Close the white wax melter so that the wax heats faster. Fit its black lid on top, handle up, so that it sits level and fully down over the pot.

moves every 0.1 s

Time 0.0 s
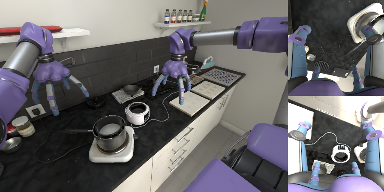C533 R546593405500600500403500474196t500390679i609500679m500609679r391500679 L406586377500600500597500526196t500610679i610500679m500390679r390500679

Rt500501500i498500500m500498500r502500500
Rt500505501i499500499m500492502r501500499
Rt500526507i499500499m500488503r501500499
Rt500526507i497500500m500488503r503500500
Rt500527505i496500500m500491501r504500500
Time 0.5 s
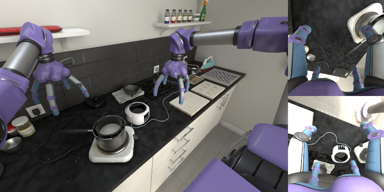C533 R546593405500600500403500474167t500412685i607500678m500598682r393500678 L406586377500600500597500526196t500610679i610500679m500390679r390500679

Rt500530501i495500500m500493500r505500500
Rt500534497i495500500m500494500r505500500
Rt500533494m500493500
Rt500532490m500493500
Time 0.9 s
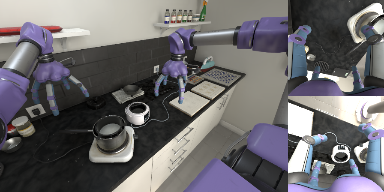C533 R546593405500600500403500474118t500452683i600500679m500589682r400500679 L406586377500600500597500526196t500610679i610500679m500390679r390500679

Rt500530486m500493499
Rt500529483m500494499
Rt500523486m500494499
Rt500517490m500494499
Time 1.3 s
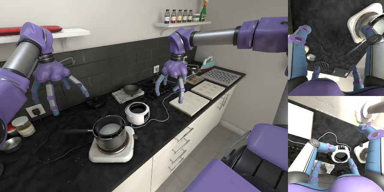C533 R546593405500600500403500474076t500487667i600500679m500582681r400500679 L406586377500600500597500526196t500610679i610500679m500390679r390500679

Rt500514493m500494499
R497501503499500501500t500513493m500494498
R492504507496499504500t500513493m500495499
R484506511494498509500t500513492
